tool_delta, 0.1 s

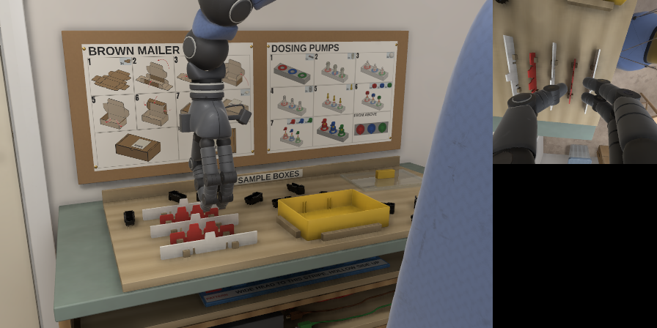R -72 260 789, -1 100 -1, 43 -1 -90, 26, tips 0 -25 177, 15 23 178, -15 23 178. Base. Camera 364, 0 25 97, 100 1 0

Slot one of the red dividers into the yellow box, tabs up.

R492494510499502507501t500500500i500500500m500500500 B500500500
